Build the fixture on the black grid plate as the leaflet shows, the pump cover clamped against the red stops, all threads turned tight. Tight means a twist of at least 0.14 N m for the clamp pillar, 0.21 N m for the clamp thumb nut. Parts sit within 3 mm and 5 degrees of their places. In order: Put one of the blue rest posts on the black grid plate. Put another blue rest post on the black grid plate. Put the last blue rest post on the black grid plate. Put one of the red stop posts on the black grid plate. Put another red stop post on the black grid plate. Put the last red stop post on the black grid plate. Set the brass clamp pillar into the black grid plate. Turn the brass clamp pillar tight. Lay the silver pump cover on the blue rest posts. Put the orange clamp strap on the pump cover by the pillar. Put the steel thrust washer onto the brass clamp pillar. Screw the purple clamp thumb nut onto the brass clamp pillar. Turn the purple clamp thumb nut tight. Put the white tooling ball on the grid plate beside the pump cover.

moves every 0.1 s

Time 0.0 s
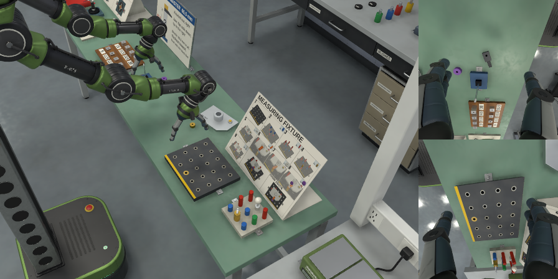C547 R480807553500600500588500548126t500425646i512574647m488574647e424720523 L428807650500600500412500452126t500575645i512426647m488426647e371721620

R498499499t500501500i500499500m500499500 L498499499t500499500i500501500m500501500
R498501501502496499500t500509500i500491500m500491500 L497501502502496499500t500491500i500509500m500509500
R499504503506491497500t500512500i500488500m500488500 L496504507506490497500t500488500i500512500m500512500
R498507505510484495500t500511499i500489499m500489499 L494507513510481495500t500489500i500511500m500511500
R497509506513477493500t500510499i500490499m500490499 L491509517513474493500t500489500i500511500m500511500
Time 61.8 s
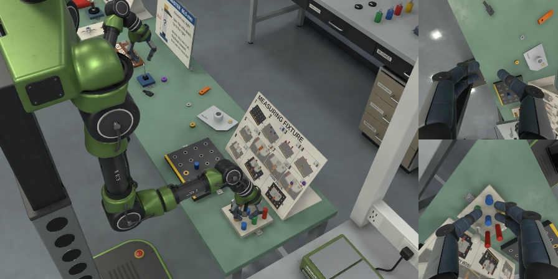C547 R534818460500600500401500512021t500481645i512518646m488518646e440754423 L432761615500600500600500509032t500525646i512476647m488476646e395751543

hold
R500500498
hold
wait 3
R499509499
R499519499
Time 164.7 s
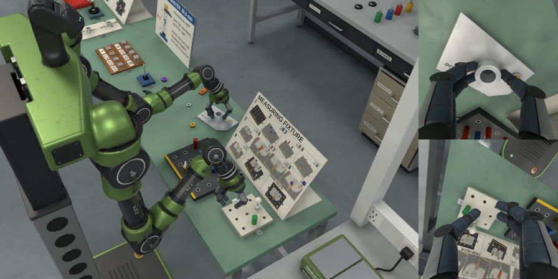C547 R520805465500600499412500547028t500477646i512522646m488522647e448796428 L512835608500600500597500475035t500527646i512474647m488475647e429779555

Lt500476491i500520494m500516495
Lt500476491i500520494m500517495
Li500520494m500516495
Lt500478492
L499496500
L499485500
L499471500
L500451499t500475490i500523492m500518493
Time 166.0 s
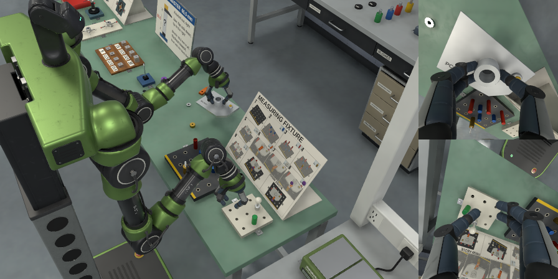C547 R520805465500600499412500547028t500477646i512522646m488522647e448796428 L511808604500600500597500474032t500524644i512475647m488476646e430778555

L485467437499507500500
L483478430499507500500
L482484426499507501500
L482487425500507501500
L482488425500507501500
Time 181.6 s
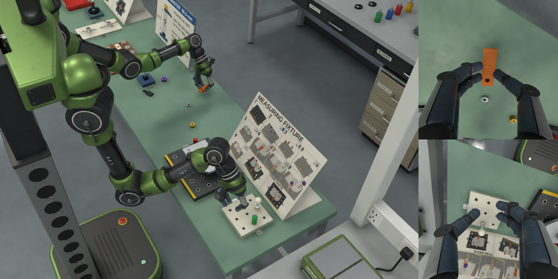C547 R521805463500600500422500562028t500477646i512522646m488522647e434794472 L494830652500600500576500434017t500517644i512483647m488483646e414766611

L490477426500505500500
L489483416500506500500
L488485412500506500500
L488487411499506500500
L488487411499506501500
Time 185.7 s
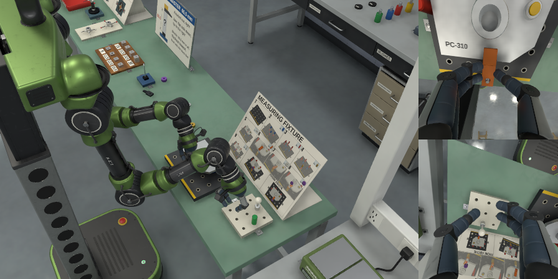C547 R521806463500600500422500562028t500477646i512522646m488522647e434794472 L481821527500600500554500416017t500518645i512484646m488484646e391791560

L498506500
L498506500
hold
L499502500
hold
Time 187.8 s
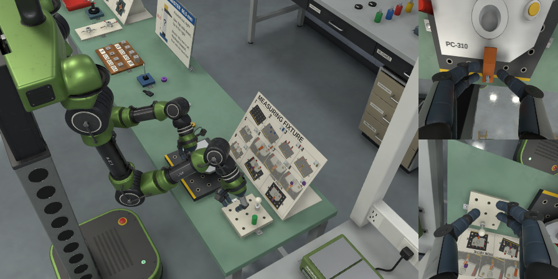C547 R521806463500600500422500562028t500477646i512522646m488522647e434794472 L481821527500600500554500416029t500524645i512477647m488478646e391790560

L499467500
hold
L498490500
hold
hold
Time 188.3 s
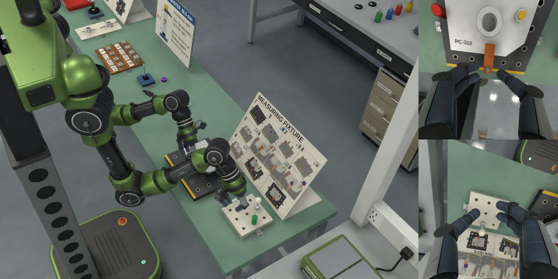C547 R521806463500600500422500562028t500477646i512522646m488522647e434794472 L481811527500600500554500416030t500524645i512477647m488478646e394789559

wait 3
L499499501
hold
hold
Lt500502501i500499501m500498501
Lt500512503i500488503m500488503
Lt500526504i500474504m500474504
Lt500541501i500458501m500459501
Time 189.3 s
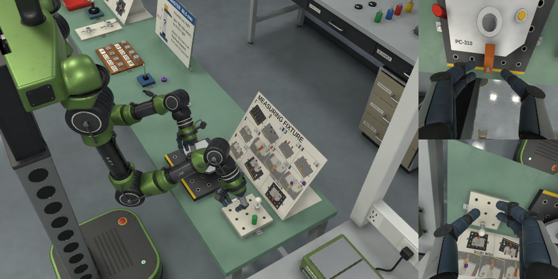C547 R521806463500600500422500562028t500477646i512522646m488522647e434794472 L481811527500600500554500416054t500536649i512465650m488466650e394789559

Lt500539497i500461497m500461497
hold
Lm500488497
hold
hold
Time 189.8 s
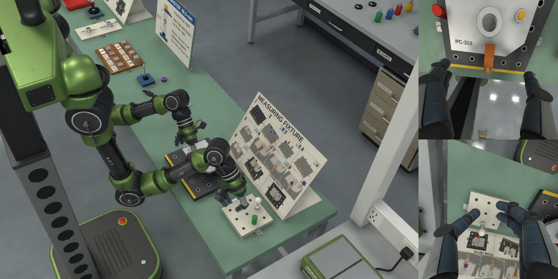C547 R521806463500600500422500562028t500477646i512522646m488522647e434794472 L481811527500600500554500416126t500575646i512427647m488426647e394789559

L498500509t500494500i500506500m500507500
L498501517t500488500i500511500m500512500
L497502525i500510499m500511499
L497503530t500490499i500509499m500510499
L497504538t500490499i500510499m500511499
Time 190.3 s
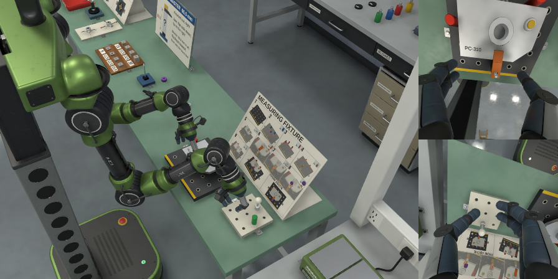C547 R521806463500600500422500562028t500477646i512522646m488522647e434794472 L480812534500600500554500416102t500560646i512441647m488442646e393790561

L497505544t500489500i500511500m500512500
L497505549500501500500t500488500i500512500m500513500
L498506551t500488497i500512497m500513495
L497506552t500488493i500512493m500513490
L497506553t500487486i500513486m500513486
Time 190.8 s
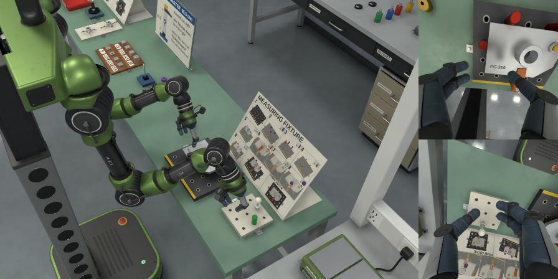C547 R521806463500600500422500562028t500477646i512522646m488522647e434794472 L480814553500600500553500415062t500541641i512461642m488463639e391791567

L497506554t500488487i500512487m500511489
L497506554t500489491i500510492m500510494
L497506554501501500500t500490496i500509497m500508498
L497505554t500496498i500503499m500503499
L497505554t500497500i500503500m500503500
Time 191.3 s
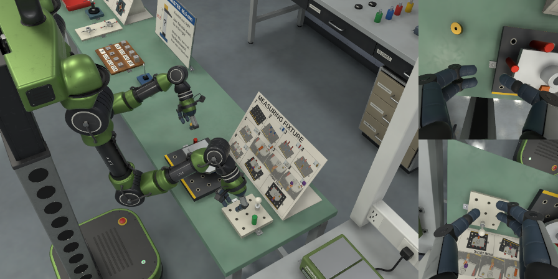C547 R521806463500600500422500562028t500477646i512522646m488522647e434794472 L479817574500600500552500415035t500526629i512474631m488476631e390791572

L497505554t500498499i500502499m500502499
L496506554t500494497i500505498m500505498
L497506554t500498500i500502500m500501500
L497506554t500496499i500503499m500503499
L497505553500501500500t500502502i500500501m500498501
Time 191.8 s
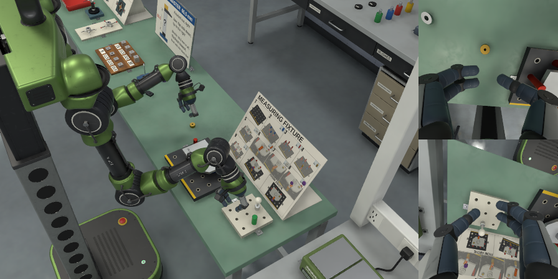C547 R521805463500600500422500562028t500477646i512522646m488522647e434794472 L478819592500600500552500415027t500522628i512478630m488479630e392790579

L496506553
L497505553i500499501m500498501
L497506553
L497506553
L497509551
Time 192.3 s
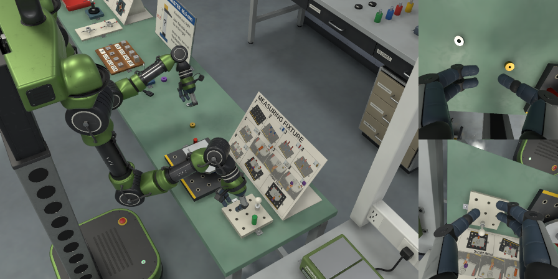C547 R521805463500600500422500562028t500477646i512522646m488522647e434794472 L477822615500600500551500414030t500524629i512477631m488477630e395787587

L497512548
L497516543
L498518538501501499500
L498522529
L498524521
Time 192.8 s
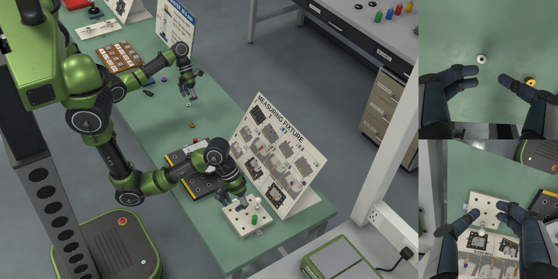C547 R521805463500600500422500562028t500477646i512522646m488522647e434794472 L477829630500600500551500414030t500524629i512477631m488477630e398784594

L498524513
L498521508500500500500
L499518504
L499515502
hold
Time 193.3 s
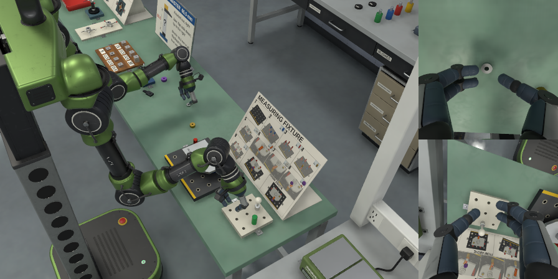C547 R521805463500600500422500562028t500477646i512522646m488522647e434794472 L476836633500600500551500414030t500524629i512477631m488477630e399783596

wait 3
L499500500
hold
hold
L499501500
L499503500
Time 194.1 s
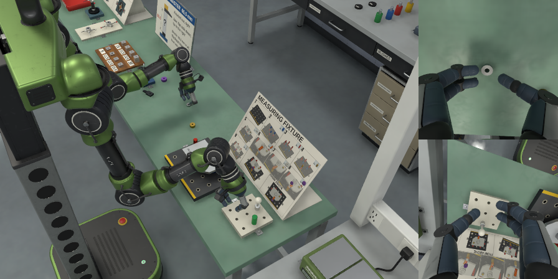C547 R521805463500600500422500562028t500477646i512522646m488522647e434794472 L476838633500600500551500414030t500524629i512477631m488477630e398783596

L499505500
L499506500
L499506500
L499506500
L499506500
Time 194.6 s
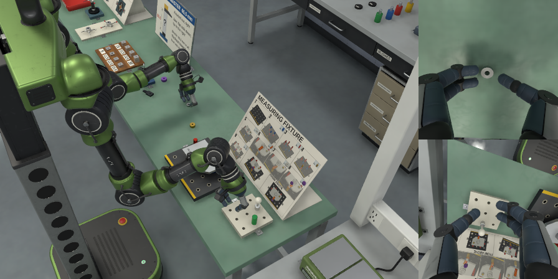C547 R521805463500600500422500562028t500477646i512522646m488522647e434794472 L476840633500600500551500414030t500524629i512477631m488477630e398783596

L499506499
L499506499
L499506499
L499506500
L499506500
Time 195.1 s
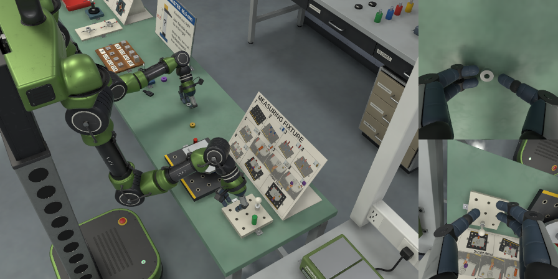C547 R521805463500600500422500562028t500477646i512522646m488522647e434794472 L476843633500600500551500414030t500524629i512477631m488477630e398783596

hold
L499499500
hold
hold
hold
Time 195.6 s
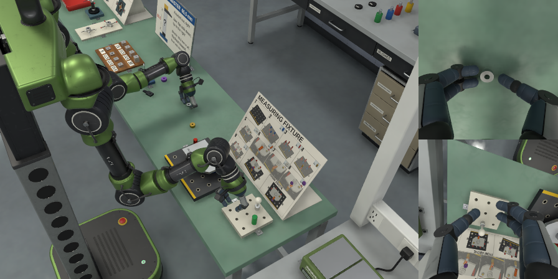C547 R521806463500600500422500562028t500477646i512522646m488522647e434794472 L476843633500600500551500414030t500524629i512477631m488477630e398783596

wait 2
Lt500498500i500502500m500501500
Lt500495500i500505500m500505500
Li500505500
Lt500495500i500505500m500505500
Lt500495500i500505500m500505500
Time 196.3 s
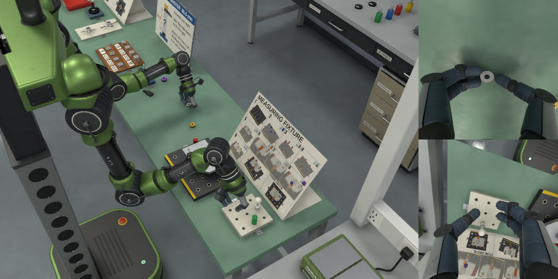C547 R521805463500600500422500562028t500477646i512522646m488522647e434794472 L476843633500600500551500414019t500519629i512483631m488482630e398783596

Lt500495500i500505500m500505500
Lt500495500i500505500m500505500
Lt500501500i500501500m500505500
L499501500t500499499i500501499m500501499
Lt500496497i500503498m500502498
Lt500496498i500502499m500500499
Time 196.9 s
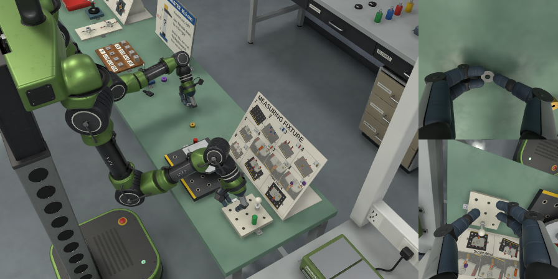C547 R521805463500600500422500562028t500477646i512522646m488522647e434794472 L476843633500600500551500414013t500516629i512486631m488486630e398783596

L499501500
hold
Li500503498m500502499
L499502500t500496498
hold
L499501500
hold
hold
L499501500
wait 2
L499496500
L499493499
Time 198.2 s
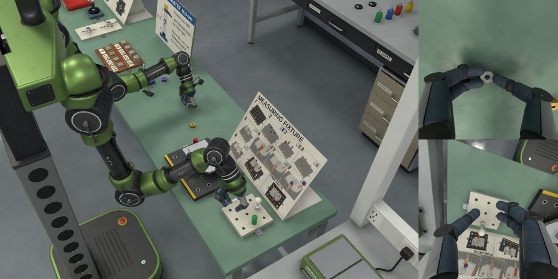C547 R521805463500600500422500562028t500477646i512522646m488522647e434794472 L476843633500600500551500414012t500515628i512486630m488486630e399783596

L499486497t500497499i500503499
L499479492t500498500m500502499
L499472477
L499469459
L499472438
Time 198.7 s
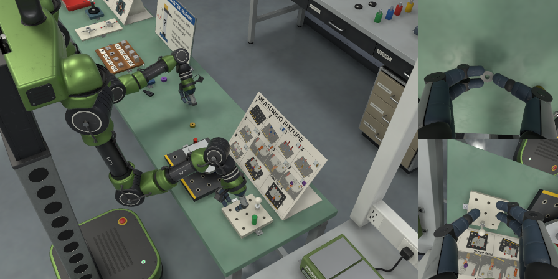C547 R521805463500600500422500562028t500477646i512522646m488522647e434794472 L476836628500600500551500414013t500515629i512485631m488486630e397785593

L500477423
L499482414
L499485410t500497498
L499485408t500496498i500504498
L499486408m500503498
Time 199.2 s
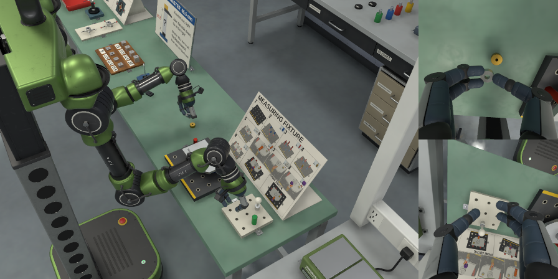C547 R521805463500600500422500562028t500477646i512522646m488522647e434794472 L477828596500600501551501414012t500515629i512485631m488486630e390790579

L499486408t500497499
L499486408
L499485408
L499486408
L499486408
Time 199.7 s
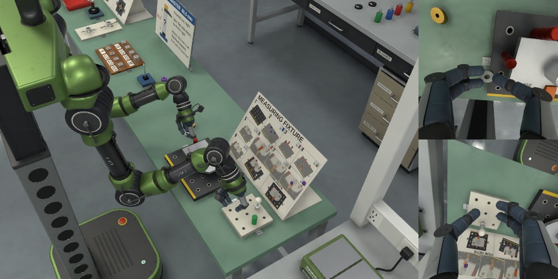C547 R521806463500600500422500562028t500477646i512522646m488522647e434794472 L478823561500600501551501414012t500515629i512486631m488486630e386792569

L499486409
L499487416
L499490426
L498497444
L498502461
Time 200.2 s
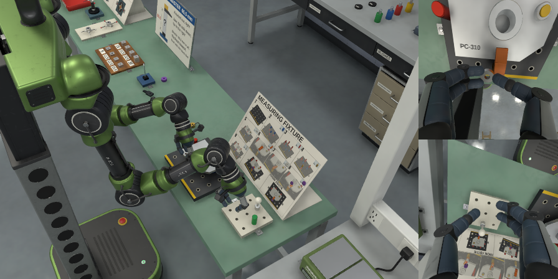C547 R521806463500600500422500562028t500477646i512522646m488522647e434794472 L478819530500600501551501414012t500515629i512486631m488486630e389791561

L498503478t500498499i500503498m500502499
hold
hold
L499500499i500503499
hold
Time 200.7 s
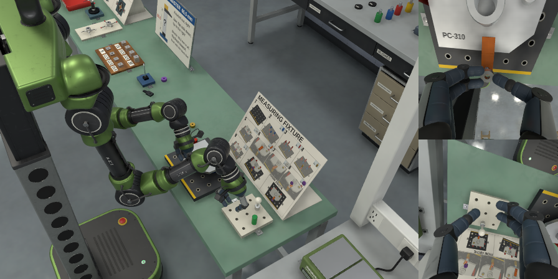C547 R521806463500600500422500562028t500477646i512522646m488522647e434794472 L478820524500600500551500414013t500515629i512486631m488486630e389791560

hold
L499500501
L498502502
L498503502
L498505502
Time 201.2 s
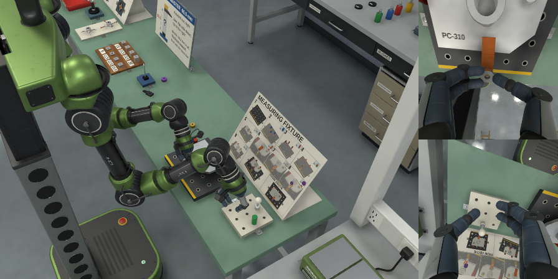C547 R521806463500600500422500562028t500477646i512522646m488522647e434794472 L478820524500600500551500414013t500515629i512486631m488486630e389791560

L498505501
L499506501
L499506501
L499507500
L499506500
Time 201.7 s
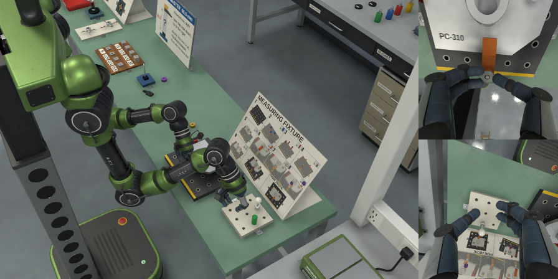C547 R521806463500600500422500562028t500477646i512522646m488522647e434794472 L478823525500600500551500414013t500515629i512486631m488486630e388791560

L499506500
L499505500
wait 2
Li500503498
Lt500497499
Li500504498
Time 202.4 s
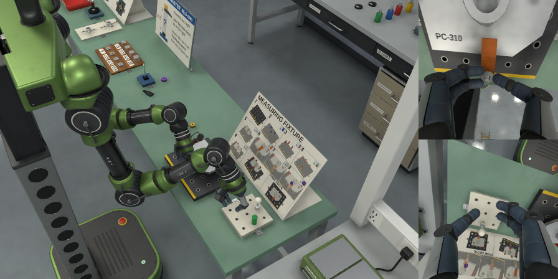C547 R521806463500600500422500562028t500477646i512522646m488522647e434794472 L478824524500600500551500414013t500515629i512486630m488486630e388792560

hold
L499499500m500503499
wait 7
Lt500498499i500503499m500502499
L498501501t500499500i500501500m500501500
Lt500501500i500499500m500499500
L498502501t500503500i500497500m500497500
Lt500504500i500496500m500496500
Lt500505500i500495500m500495500
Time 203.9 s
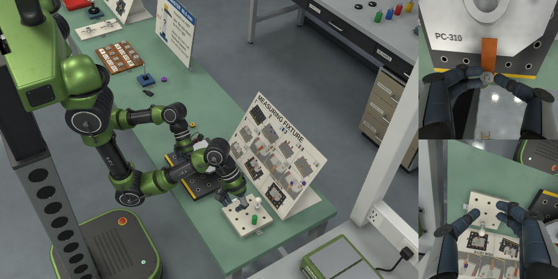C547 R521806463500600500422500562028t500477646i512522646m488522647e434794472 L478825524500600500551500414017t500518629i512484630m488484630e388792560

Lt500510500i500488500m500488500
Li500487500m500488500
Li500492500m500493500
Li500498500m500498500
Li500501500
hold
L499496501
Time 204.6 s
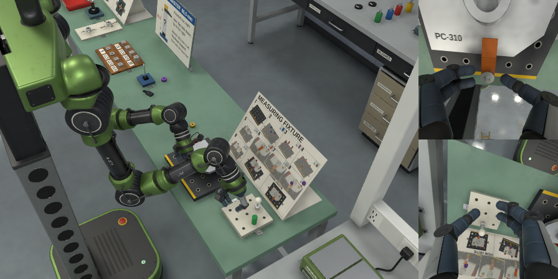C547 R521806463500600500422500562028t500477646i512522646m488522647e434794472 L478825525500600500551500414039t500528629i512472630m488472630e388792560

L498485503
L497475509
L494471524
L490475542
L486486562
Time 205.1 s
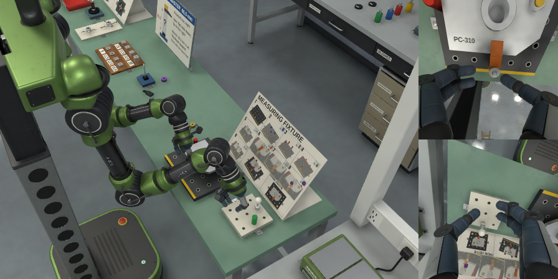C547 R521806463500600500422500562028t500477646i512522646m488522647e434794472 L477819528500600500551500414038t500528629i512473630m488472630e388792561

L482496575
L481503584
L480506587
L480507588
L479508588
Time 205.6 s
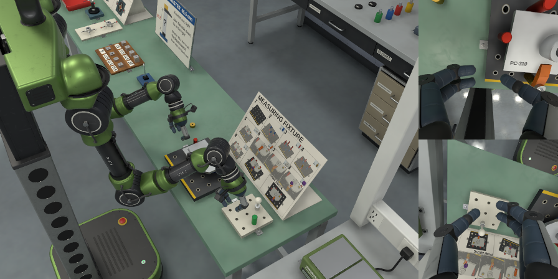C547 R521805463500600500422500562028t500477646i512522646m488522647e434794472 L470818561500600499551499414038t500528629i512473630m488472630e381794569

L479508588
L479508588501500500500
L479508588501500499500
L480507588502500498500
L480507588504500496500
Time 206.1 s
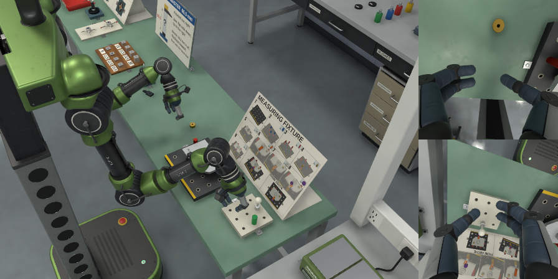C547 R521805463500600500422500562028t500477646i512522646m488522647e434794472 L462821594501600500551499414038t500528629i512473630m488472630e379794575

L479507588505500495500
L479508588507500494500
L479508588507500494500
L479508588507500494500
L480507588507500495500
